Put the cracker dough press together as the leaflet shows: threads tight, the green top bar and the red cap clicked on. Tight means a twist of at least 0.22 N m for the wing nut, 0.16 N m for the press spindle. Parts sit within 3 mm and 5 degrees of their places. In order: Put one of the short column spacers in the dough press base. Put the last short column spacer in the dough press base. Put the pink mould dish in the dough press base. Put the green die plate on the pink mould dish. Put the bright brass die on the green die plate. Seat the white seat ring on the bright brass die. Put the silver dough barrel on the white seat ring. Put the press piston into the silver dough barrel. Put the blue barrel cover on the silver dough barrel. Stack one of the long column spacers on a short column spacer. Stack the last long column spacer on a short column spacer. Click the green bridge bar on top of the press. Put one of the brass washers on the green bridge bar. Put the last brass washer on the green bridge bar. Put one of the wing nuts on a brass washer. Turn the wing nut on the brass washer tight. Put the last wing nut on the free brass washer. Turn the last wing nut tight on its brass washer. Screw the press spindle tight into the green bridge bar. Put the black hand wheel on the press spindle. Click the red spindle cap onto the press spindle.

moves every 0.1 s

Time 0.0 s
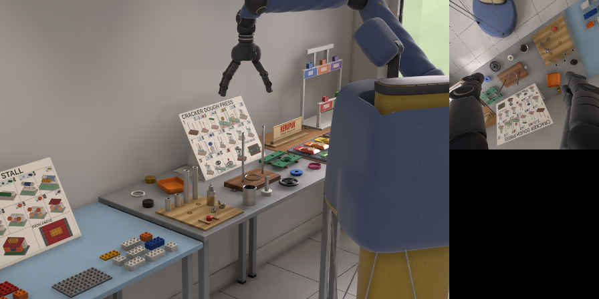C518 R519654896500600501403500474152t500408677i515590678m485590678e626570925

R501499499
R501497499
R500491499e500493501
R500483499e499485501
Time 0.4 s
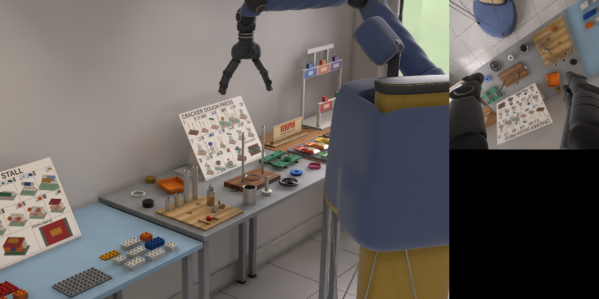C518 R519652896500600500403500474152t500408677i515590678m485590678e626569924

R501477498e500480501
R501473498e500478498
R501475499e500479499
R501479499e500481501
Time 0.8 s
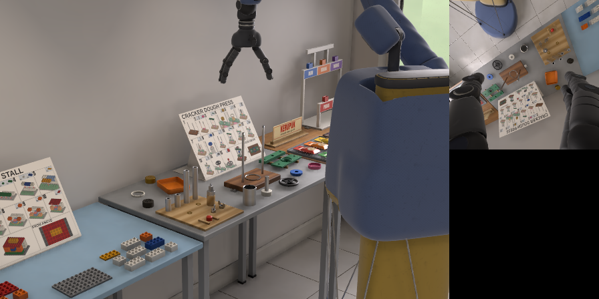C518 R519641896500600500403500474152t500408677i515590678m485590678e626559924

R500480499e500481501
R500479499e500480501
R501479499e500481502
R501480499e500481502
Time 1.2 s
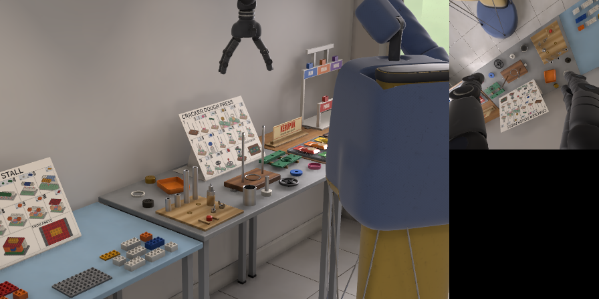C518 R519633896500600500403500474152t500408677i515590678m485590678e626550924

R501481499e499481502
R501485499e499484504
Re499493504
R500498499
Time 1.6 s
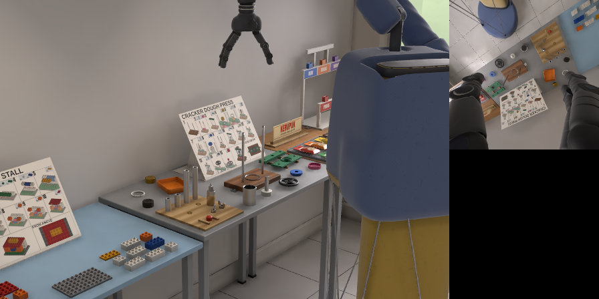C518 R519628896500600501403500474152t500408677i515590678m485590678e626544925

hold
hold
hold
hold
B499505507
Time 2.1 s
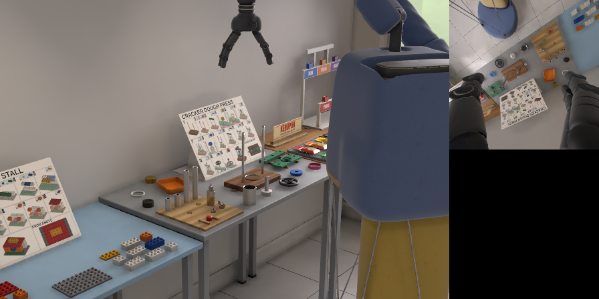C518 R519628896500600501403500474152t500408677i515590678m485590678e626544925

B498516520
B496527535
B494536548
B492544558
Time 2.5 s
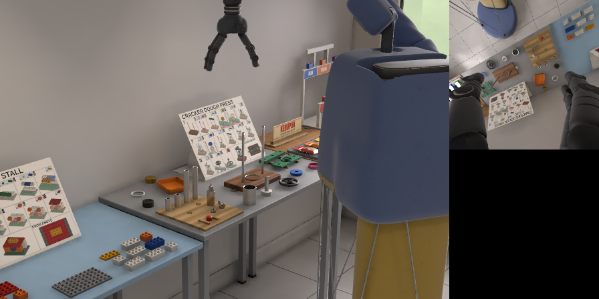C518 R506627883499600500406499467152t500408677i515590678m485590678e604544917

B490550565
B490553569
B490554570
B490551566
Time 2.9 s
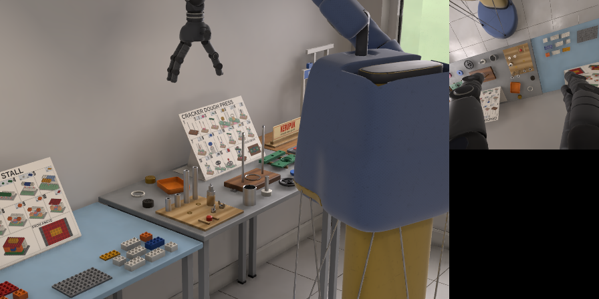C518 R475628843500600500414500449152t500408677i515590678m485590678e565544897

B492545559
B494538549
B495528536
B497516521
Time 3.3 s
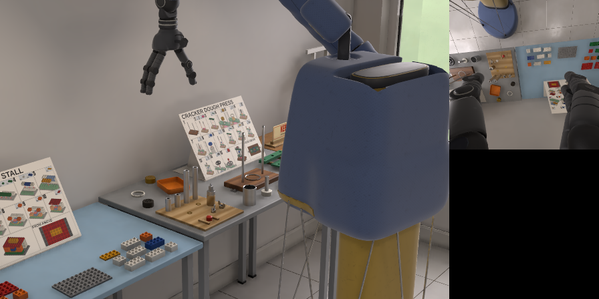C518 R455628804500600501425501434152t500408677i515590678m485590678e539544877

hold
hold
hold
hold
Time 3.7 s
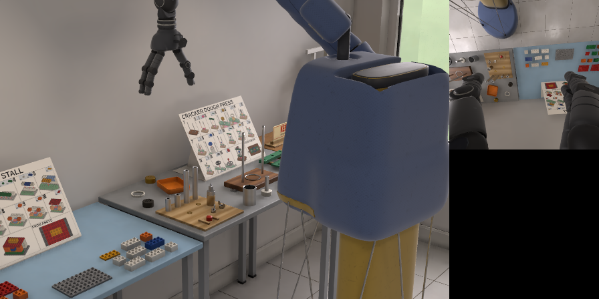C518 R455627802500600500426500433152t500408677i515590678m485590678e537544875

hold
hold
hold
hold
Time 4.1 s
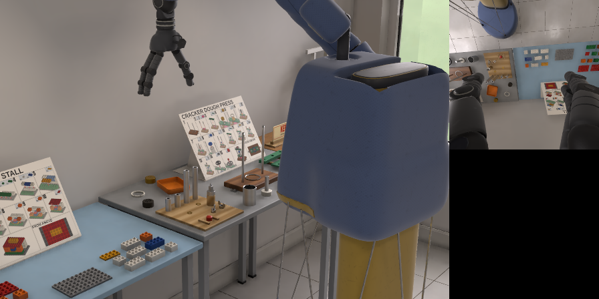C518 R455628801500600500426500433152t500408677i515590678m485590678e537544875

R501499501
R499503505500498500500
R496510515501494501500
R493519528501490501500e503505519
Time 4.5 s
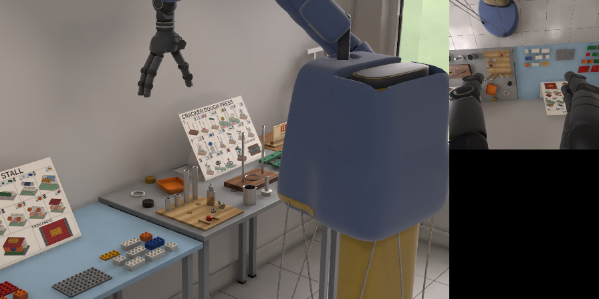C518 R454629803500600501427500431152t500408677i515590678m485590678e537545877

R492527541501487501500e505507527
R492534551501484501500e506510534
R494542557501481501500e507512538
R497547560501479500500e508514540
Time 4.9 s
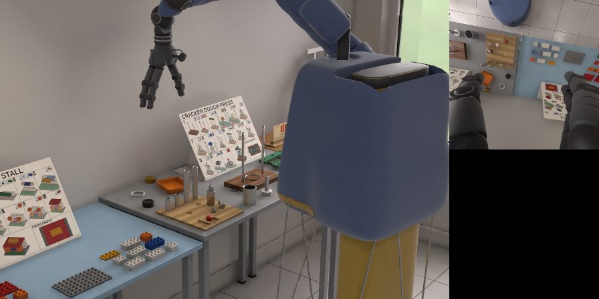C518 R450643823498600502444501417152t500408677i515590678m485590678e539548891

R502550559500479500500e509516540
R506550555500481500500e510516539
R509547549499483500500e509516535
R511540540499485499500e508514529
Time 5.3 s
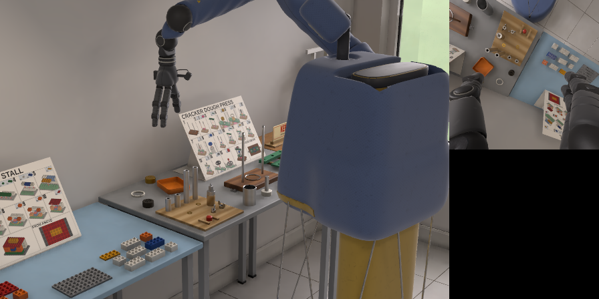C518 R451668851499600501475500403152t500408677i515590678m485590678e544555907

R510532530500488499500e506512521
R507520518500493500500e504508514
R504509507500497500500
hold
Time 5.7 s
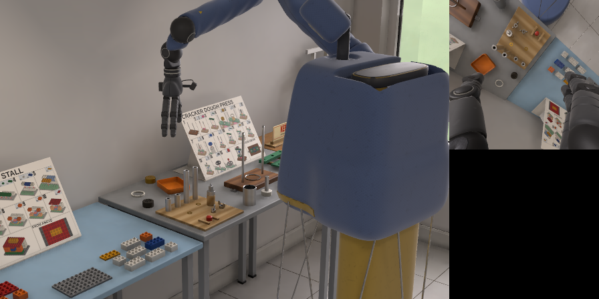C518 R454678861500600500488500401152t500408677i515590678m485590678e546558914

hold
hold
hold
hold
R500498497
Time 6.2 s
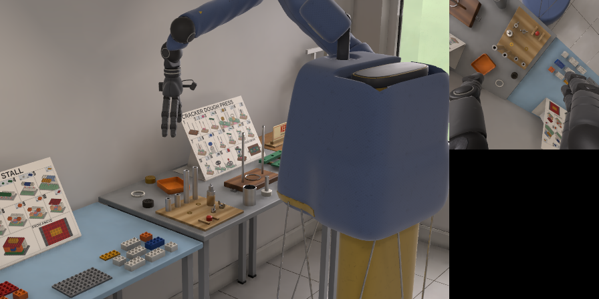C518 R454678861500600500488500401152t500408677i515590678m485590678e546558914

hold
hold
R499499498
hold
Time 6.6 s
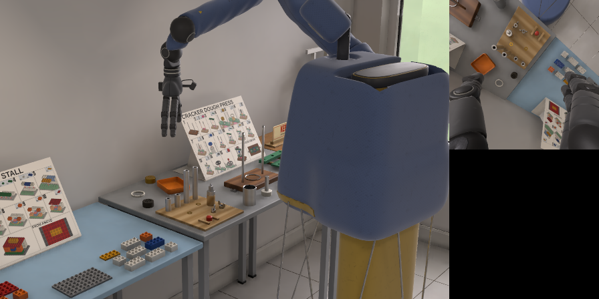C518 R454678860500600500488500401152t500408677i515590678m485590678e546558914

Rt500502500i500498500m500498500
R501500499t500511500i500489500m500489500
R501502499t500512500i500488500m500488500
R500504499t500510499i500489499m500489499
